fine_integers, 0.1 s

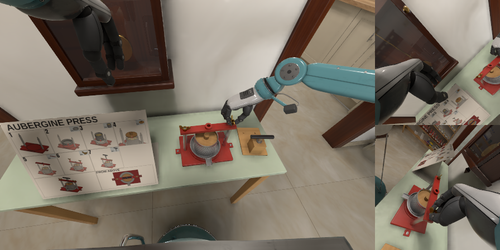R 487 -179 189, 0 0 -100, 17 99 0, 9, tips 15 33 124, 21 57 126, 4 57 125. L 398 124 452, 0 0 -100, -100 0 0, 32, tips 15 -23 125, 21 -70 126, 4 -70 125. Base. Head -2 52. Camera 148 -3 603, 62 -2 -79, -4 -100 0
48665,-17912,18862,-2622,-31295,-15,869,1507,3344,12409,2143,5679,12588,356,5746,12525,39834,12440,45228,-22149,22243,-40,3234,1535,-2302,12461,2092,-7028,12551,411,-7044,12480,0,0,0,-356,9057

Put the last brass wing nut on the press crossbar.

48634,-17916,18349,-2615,-31289,-13,0,1575,3985,12271,2095,5210,12441,380,5513,12462,39818,12458,45219,-22147,22242,-39,3218,1544,-2303,12464,2096,-7064,12519,483,-7027,12543,0,0,0,-361,9056
